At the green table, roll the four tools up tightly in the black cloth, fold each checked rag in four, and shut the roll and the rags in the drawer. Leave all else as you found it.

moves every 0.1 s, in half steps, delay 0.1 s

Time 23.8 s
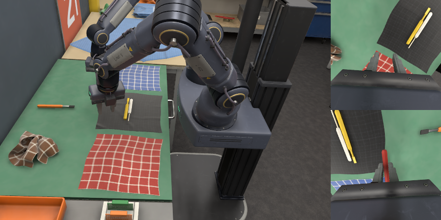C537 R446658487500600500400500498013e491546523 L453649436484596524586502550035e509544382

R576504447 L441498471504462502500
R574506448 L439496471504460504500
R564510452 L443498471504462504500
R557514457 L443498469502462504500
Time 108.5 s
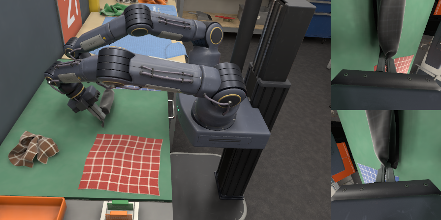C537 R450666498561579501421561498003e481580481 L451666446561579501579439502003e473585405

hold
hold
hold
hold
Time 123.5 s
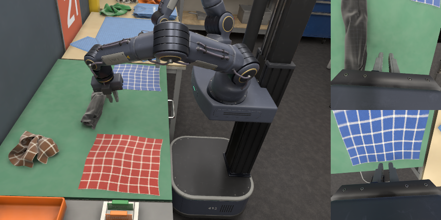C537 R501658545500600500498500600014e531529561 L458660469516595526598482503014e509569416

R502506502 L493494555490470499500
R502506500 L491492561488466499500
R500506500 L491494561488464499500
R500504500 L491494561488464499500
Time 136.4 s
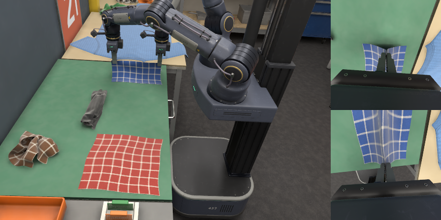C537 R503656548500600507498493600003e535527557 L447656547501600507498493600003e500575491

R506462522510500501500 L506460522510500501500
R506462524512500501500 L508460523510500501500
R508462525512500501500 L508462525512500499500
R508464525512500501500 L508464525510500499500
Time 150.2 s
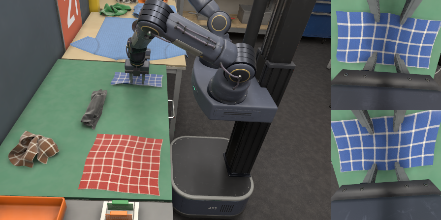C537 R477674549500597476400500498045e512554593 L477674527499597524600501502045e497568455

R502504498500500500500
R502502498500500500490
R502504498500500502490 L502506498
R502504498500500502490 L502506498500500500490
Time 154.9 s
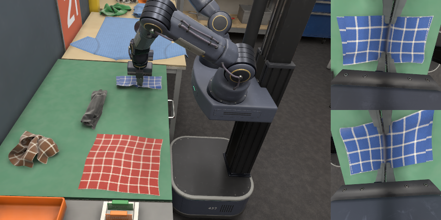C537 R481672541501597476400500498003e512550588 L481672519499597524600500502002e499563449

R517500485 L517500483
R519500484 L517500485
R521500484 L519500484
R519500484 L521502484
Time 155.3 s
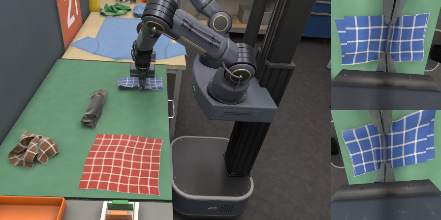C537 R485672538501597476400500498003e512549585 L485672516499597524600500502002e501561448

R519502486 L521502484
R521502486 L521502484
R521502486 L521502486
R519500486 L519502486
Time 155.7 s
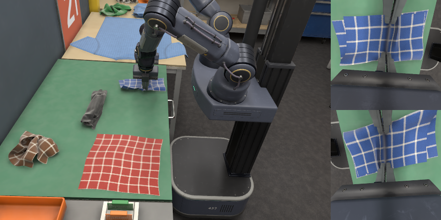C537 R489673535501597476400500498003e511548582 L489673513499597524600500502002e502559447

R511500491 L511500491
hold
hold
hold
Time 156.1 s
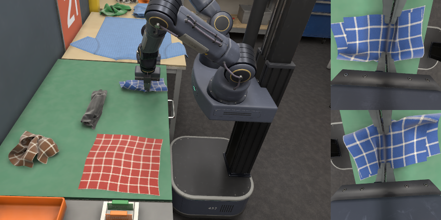C537 R490673534501597476400500498003e511548581 L490673512500597524600500502002e503558446

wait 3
R496500500 L496500498
R490500501 L492500499
R486498501 L490500499
R484498501 L488498499500502500500
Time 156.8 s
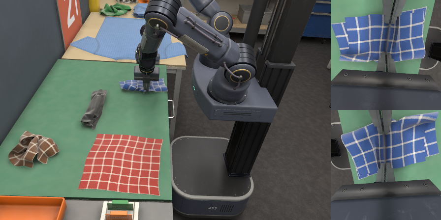C537 R488673534501597476400500498003e511548581 L488673512500597524600500502002e502559446

R486500501 L488498499
R486502501 L488500499
R488502501 L492504499500500500500
R490504501 L492504499
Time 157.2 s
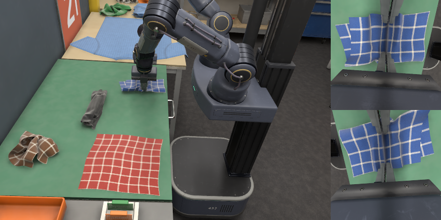C537 R485673534501597476400500498003e510550582 L486673512500597524600500502002e501561445

R494502501
L498500498
hold
hold
hold
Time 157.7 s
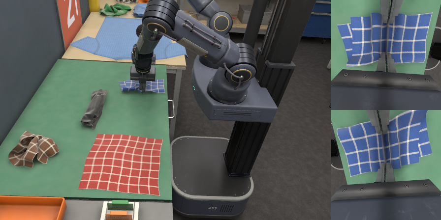C537 R484674534501597476400500498003e509551582 L485674512500597524600500502002e501561445

hold
R502500500
L502502498
R502502500
hold
R500502500
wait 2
R502502500500500500540 L502500498500500500540
R502502500500500500540 L502500498500500500540
R502502500500500500540 L502502498500500500540
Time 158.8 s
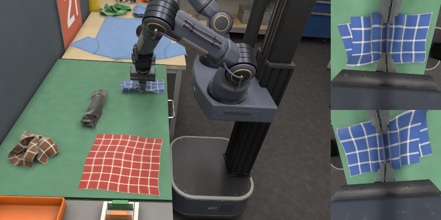C537 R484674534501597476400500498003e509551582 L485674512500597525600500502005e501562444

R502500500500500500540 L502502500500500500540
R500500500500500500540 L500500500500500500528
R500500500500500500529
hold
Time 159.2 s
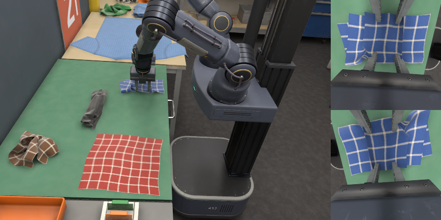C537 R484674535501597476400501498047e509551582 L484673512500597525600500502046e501562444

hold
R504502498
L504500500
R504500500
L504502500
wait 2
R502482502 L504482498
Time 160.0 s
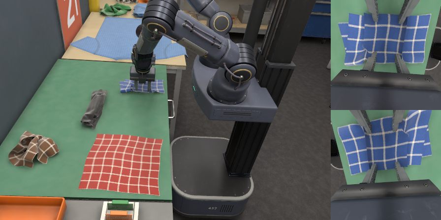C537 R484674535501597476400500498047e509551582 L485673512500597525600500502047e501561444

R502464504500502502500 L504464496
R504456504 L499456494498500500500
R508458503500502500500 L495460490498498500500
R512466503502512498500 L487466487498486498500
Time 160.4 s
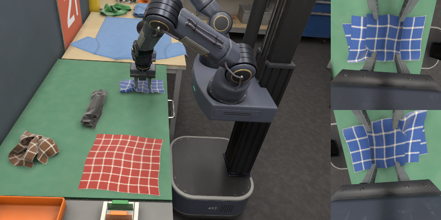C537 R485667535500597476400500499047e514546584 L485667511500597524600500502047e504557441

R520472504504526496500 L479472484498474494500
R528480502505534494500 L472480480497468492500
R532484501505536494500 L470486478497464492500
R534486501505536494500 L466488477497462492500
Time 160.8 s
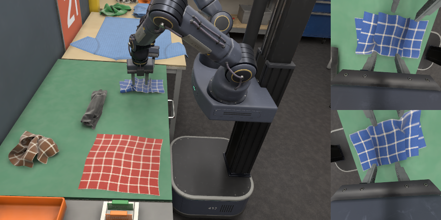C537 R489662536499598478401503517047e520539580 L480662507500598522598496519047e506555440

R536486503505536494500 L466486477495464492500
R538488503505536492500 L466486477495464492500
R536488501505536492500 L468486479497464492500
R534488501505536494500 L466488479497462492500
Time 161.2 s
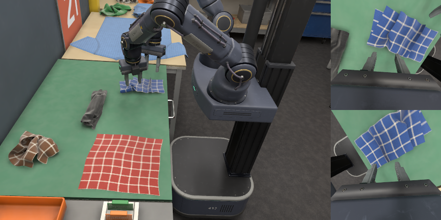C537 R496660536499598482409507542047e525534575 L473660503500598519589491545047e507554440

R532488497505536494500 L468490481496464494500
R531490491505536494500 L473492486496464494500
R527492484506536496500 L475492492496464494500
R522496476506536498500 L480496498494464497500
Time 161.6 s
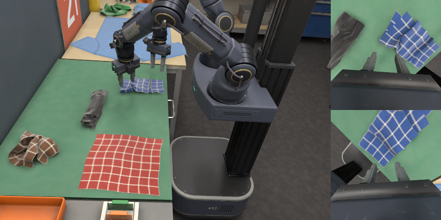C537 R502658535499599486424508564047e529530569 L466658499500599517574489567047e507554442

R518498470506536498500 L482498503492464497500
R517500466506538498500 L484498505492464497500e494502527
R515500465506538498500 L485498507494462497500
R515500465506536498500 L487500507494464499500
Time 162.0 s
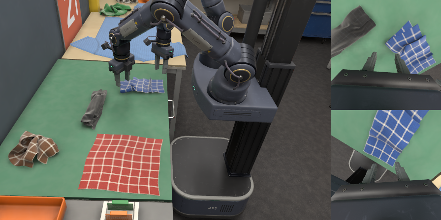C537 R505658529498600491443506582047e532529558 L462657500499599512554491583047e506553447

R515498465504536498500 L485500507494464499500
R515498465504536498500 L485498507494464497500
R515498465506536498500 L485498507494464497500
R515500465506536498500 L485498507492464497500
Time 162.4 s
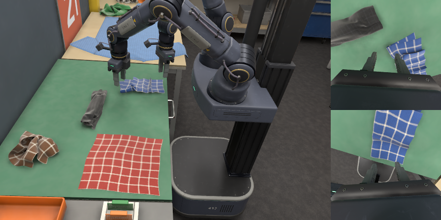C537 R508657522498600495466504594047e535528547 L459657501499600507531494595047e505554453

R517500464506538498500 L487500507492464497500
R517500464504538498500 L485498507494462499500
R515498469504534498500 L489500507494466499500
R510498479504522498500 L492498505496478498500
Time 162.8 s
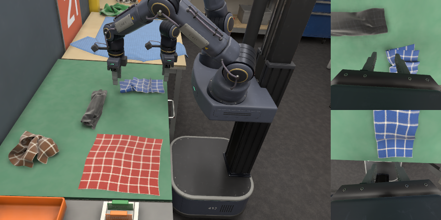C537 R511658515499600499492501600047e538529537 L455657503500600502505498600047e504555460

hold
R502500500
hold
hold
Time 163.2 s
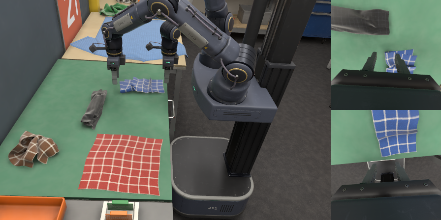C537 R512657513500600501499499600047e539529536 L455657503501600501498499600047e504555461

hold
hold
R502500502
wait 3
R493524493494500501503 L519524508496510500503
R485548483490500501500 L535546515494520501500
R483556483490500501500 L540556517494520501500
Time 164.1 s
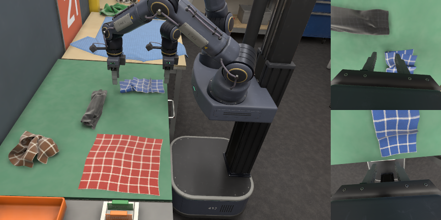C537 R511661512500600498499502600047e534532534 L457661504501600499503501600047e503556463

R487544487 L529544512496514500500
R493534493496498500495 L521536508498508500496
R498526496 L510528503
R502524500500500500500 L506526501
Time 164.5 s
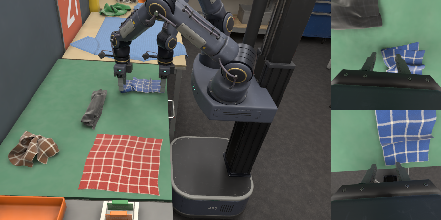C537 R508670510500600494498506600050e526538531 L462670506500600496512504599050e502559467

R502520500500500500505 L504522502500500500505
R502512500 L502512500
hold
hold
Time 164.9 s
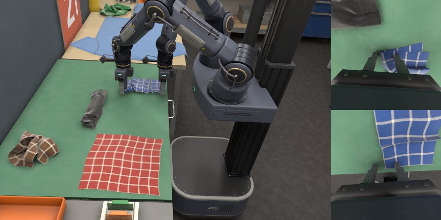C537 R508673510500600494498506600045e524540529 L462674507500600496512504599045e501561467

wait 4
R500500500
hold
L502500500
R502500500
hold
R502502500
L502500500
hold
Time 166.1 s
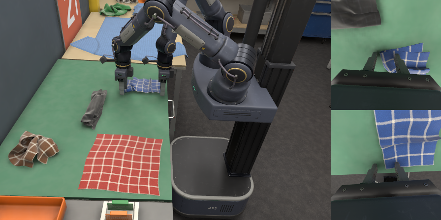C537 R508674510500600495498505600045e524540529 L462674507500600497512503599045e501561467

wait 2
R502500502
R502500506
R501500508
R501500510
R501502510
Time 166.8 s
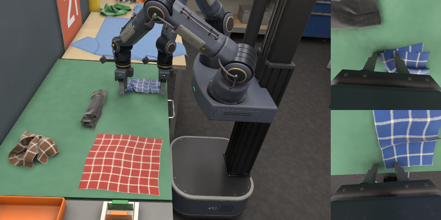C537 R508674511500600494498506600045e524540530 L462674507500600497512503599045e501561467

R503502510
R503500508
hold
hold
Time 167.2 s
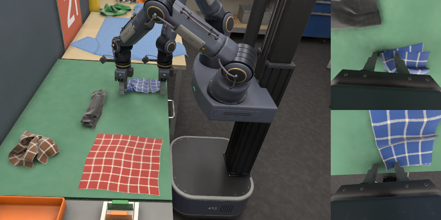C537 R508674512500600494498506600045e524540531 L462674506500600497512503599045e501561467

hold
R502502502502500500479 L500500500500500500479
R502500506504500500500 L500500500502500502500
R501500510506500501500 L502500500504500502500
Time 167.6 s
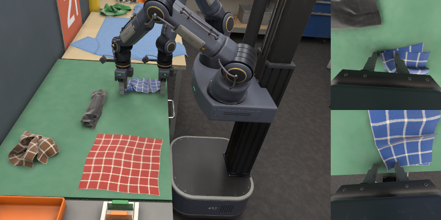C537 R508674513500600496498504600045e524540530 L462674507500600497512503599040e501561467

R501500512508500501500 L502500500504498500500
R501500510508500501500 L502498502506500499500
hold
R502500504502500500500 L500500500
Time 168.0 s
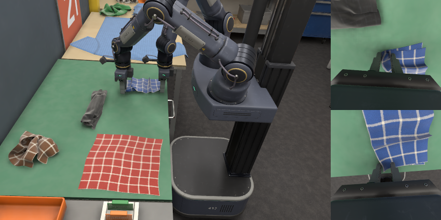C537 R508674514499600500498500600024e526540527 L462674507500600501512499599024e501560465

L500500500
hold
hold
R502500500500500500520 L502498500500498500520
hold
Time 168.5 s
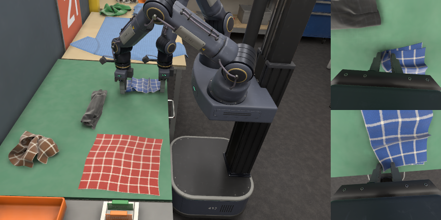C537 R508674515500600501498499600024e526540527 L462674507500600501512499599024e501561465

hold
hold
R502500500
hold
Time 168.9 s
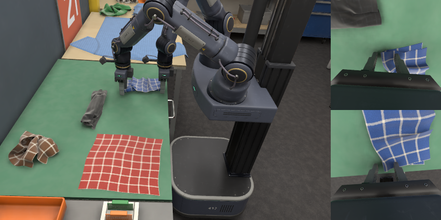C537 R508674515500600501498499600044e526540527 L462674507500600501511499599044e501560465

R502502500
hold
L502500500
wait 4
R500498502 L500498500500502500500
R500498504 L500496500
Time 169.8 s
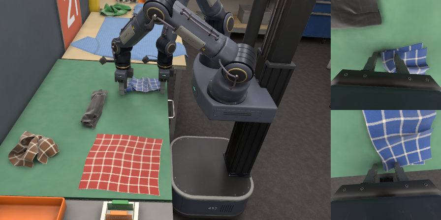C537 R508674515500600501498499600044e526540527 L462674506500600501511499599044e501561465

L502494500
R502498504502502500500 L502494500
L502496500502500502500
hold
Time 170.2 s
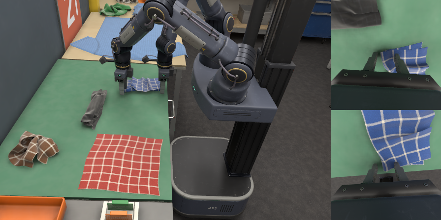C537 R508674515500600502499498600044e526540527 L462673506500600501512499599044e501560464

hold
hold
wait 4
R502498502500498500460 L502498502498500500460
R502498502500498500460 L502498500498502498460
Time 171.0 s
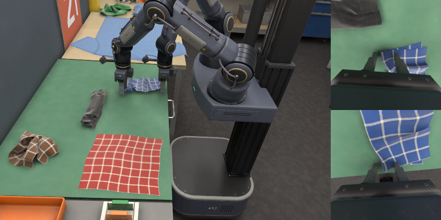C537 R508674515500600502498498600044e526540527 L462673506500600502512499599044e501560464

R502498500500498500460 L502498500500502498460
L502498498500500500500
R502498500500500500460
L502498502500500502470
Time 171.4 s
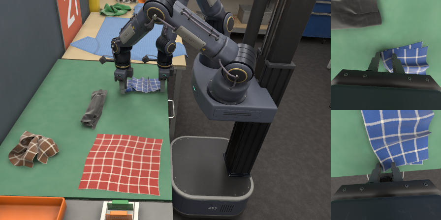C537 R508674515500600502497498600013e526540527 L463673506500600501513499599016e501560464

L502500502500500500500
hold
hold
L500498500
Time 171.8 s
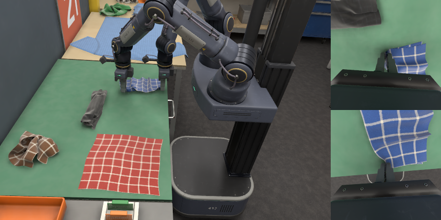C537 R508674515500600502498498600003e526540527 L463673507500600501513499599003e501560464

hold
hold
hold
R500484502506500501500 L496488502506486499500
R499468506512500501500 L493474509512474501500
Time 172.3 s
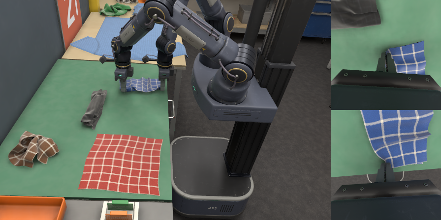C537 R508674516500600502498498600003e527539527 L463673507500600502512498599003e501560464

R499458508512500501500 L489464515512476501500
R501462514 L492464521508488499500
R500464518 L490464527
R500464520 L488464529500498500500
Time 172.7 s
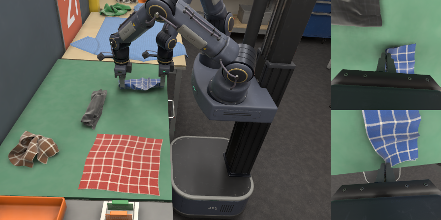C537 R508666518500600508498492600003e534534529 L460666510500600509498491600003e503557462

R500464520 L489464531
R500466520 L488464529
R498466522 L491464531
R500466524 L491466531
